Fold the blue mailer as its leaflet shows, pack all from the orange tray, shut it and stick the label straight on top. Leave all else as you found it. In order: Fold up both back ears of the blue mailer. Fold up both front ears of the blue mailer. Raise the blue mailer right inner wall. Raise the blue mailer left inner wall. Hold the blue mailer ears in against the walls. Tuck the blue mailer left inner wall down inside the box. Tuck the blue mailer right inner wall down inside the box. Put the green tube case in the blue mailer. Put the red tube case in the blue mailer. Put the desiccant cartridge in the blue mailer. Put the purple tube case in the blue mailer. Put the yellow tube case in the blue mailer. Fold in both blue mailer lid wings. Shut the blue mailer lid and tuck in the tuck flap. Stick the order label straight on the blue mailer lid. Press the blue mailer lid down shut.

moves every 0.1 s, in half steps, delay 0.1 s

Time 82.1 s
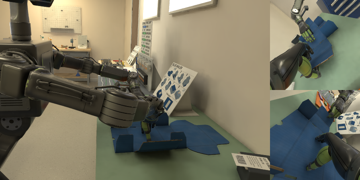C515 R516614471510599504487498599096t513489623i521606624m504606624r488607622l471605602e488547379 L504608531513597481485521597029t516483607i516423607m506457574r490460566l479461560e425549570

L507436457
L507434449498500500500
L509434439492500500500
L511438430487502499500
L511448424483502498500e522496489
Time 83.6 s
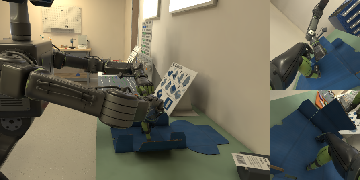C515 R516614471510599504487498599096t513489623i521606624m504606624r488607622l471605602e488547379 L510582496515591463487539591028t516483607i516423607m506457574r490460566l479461560e434548566

L488490581524498505500e478464521
L486476581524498505500e478456521
L488462573522498505500
L491470543515498503500
L497488513506500501500
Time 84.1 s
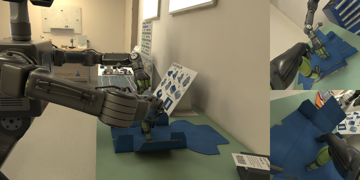C515 R516614471510599504487498599096t513488623i521606624m504606624r488607622l471605602e488547379 L507576515513597480484521596029t516483607i516423607m506457574r490460566l479461560e429539570

hold
hold
Li500500501
Lt501501503i500497506m500500504
Lt503508512i501488514m499498520
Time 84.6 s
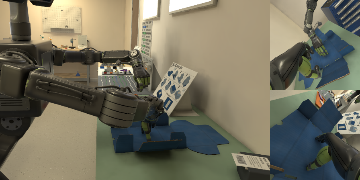C515 R516614471510599504487498599096t513488623i521606624m504606624r488607622l471605602e488547379 L507576516512597481485521597029t516484607i516422609m506457575r490460566l479461560e429539570

Lt499518517i503479516m499478542
Lt498524512i505478509m500445544
Lt499519504i505489503m501447528
Lt500509499i505497500m501461507
Lt499504499i503498500m501483500
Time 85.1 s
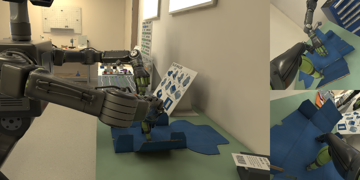C515 R516614471510599504487498599096t513488623i521606624m504606624r488607622l471605602e488547379 L507576516512597481485521597096t516510624i522396625m506401626r490460566l479461560e429539570

hold
hold
hold
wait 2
L481500488503500497500t500483502i500512501m500512500
L458504477509498494500
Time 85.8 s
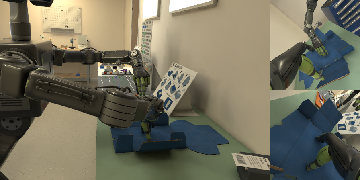C515 R516614471510599504487498599096t513488623i521606624m504606624r488607622l471605602e488547379 L506576515513597482485520597095t515508624i523399626m506397626r490460566l479461560e428539571

L432508464516496488500i500511500m500511500
L414510454517496486500t500491499i500508499m500511499
L404510448519496485500t500490499i500509499m500511499
L404512450519496485500t500488500i500510500m500512500
L413520450518498488500t500488500i500512500m500512500
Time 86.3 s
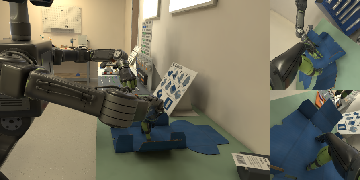C515 R516614471510599504487498599096t513488623i521606624m504606624r488607622l471605602e488547379 L487579505525597497483507598058t515489624i523416625m506415625r490460566l479461560e413536577

L424530456516498488500i500511500m500512500e477492505
L449546466512498491500i500503499m500503499r500500499
L477556479509498494500t500499500i500503500m500503500r500499500
L500562490t501494499i500504500m500504500r500500499l500500499
L512560499t501482496i499511499m500510498r500500497l501500497
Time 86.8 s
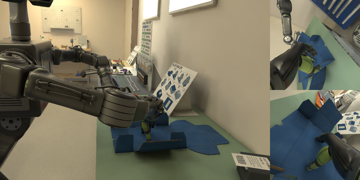C515 R515614471510599504487498599096t512489623i521606624m503606624r488607622l471605602e488547379 L473590497533594509481497598037t515479624i523427625m506426625r490460566l479461560e411538577

L517560502t500496500i500502500m500502500r499500500l501500500
L517556502t499506501i501497500m500498501r500500501l500500501
L515546501r500500502
L512532499
L506516501m500499500
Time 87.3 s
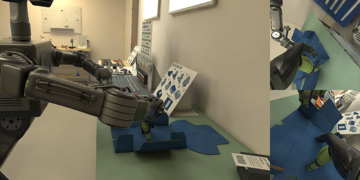C515 R516614471510599504487498599096t513488623i521606624m503606624r488607622l471605602e488547379 L477605498533594509481497598033t515477624i524428625m506429625r490460566l478461559e414544576

L502504502
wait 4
L502498500
hold
hold
hold
Lt500495500i500504500m500505500
hold
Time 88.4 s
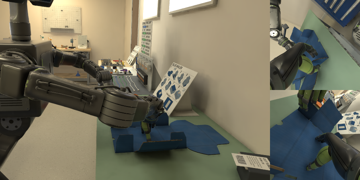C515 R516614471510599504487498599096t513488623i521606624m503606624r488607622l471605602e488547379 L477606498533594509481497598033t515477624i524429625m506429625r490460566l478461559e414544576

Lt500495500i500504500m500505500
Lt500496500i500504500m500505500
Lt500496500i500504500m500505500
Lt500496500i500504500m500505500
Lt500496500i500504500m500505500
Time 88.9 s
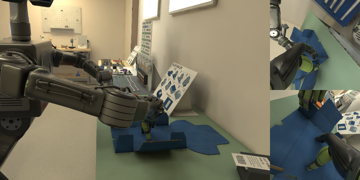C515 R516614471510599504487498599096t513488623i521606624m503606624r488607622l471605602e488547379 L477606498533594509481497598019t515470624i524435625m506437625r490460566l478461559e414544576

Lt500496500i500504500m500505500
Lt500496500i500504500m500505500
Lt500496500i500504500m500505500
Lt500496500i500504500m500505500
Lt500496500i500504500m500505500
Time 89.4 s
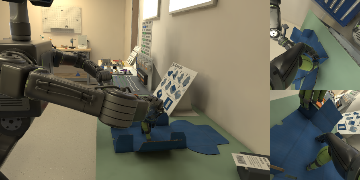C515 R516614471510599504487498599096t513488623i521606624m503606624r488607622l471605602e488547379 L477606498533594509481497598006t515464624i524442625m506445625r490460566l478461559e414544576

Lt500496500i500504500m500504500
Lt500501500i500505500m500501500
Li500505500
Lt501493498i499501499m499504498
Lt501484495i498503498m499508496r500500498l501500498
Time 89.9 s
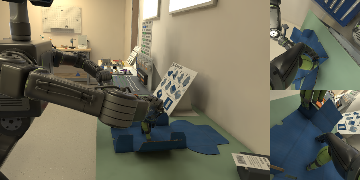C515 R516614471510599504487498599096t513488623i521606624m503606624r488607622l471605602e488547379 L477606498533594509481497598001t515464625i524448625m506448626r490460566l478461559e414544576

Lt502476491i498507496m499511494r500500497
Lt502477490i498509496m499512493r500500497l501500497
Lt502478491m499513493r500500497
L502496500r500500497l501500498
L506492499r500500497l500500498
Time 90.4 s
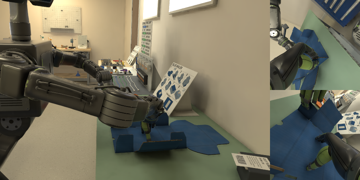C515 R516614471510599504487498599096t513488623i521606624m503606624r488607622l471605602e488547379 L478606498533594509481497598000t515461624i523448624m509448625r490460562l479461556e414544576

L510488500r500500497l500500498
L515484501
L521482503i498507497r500499497l500499498
L528480504
L534482505499500506500
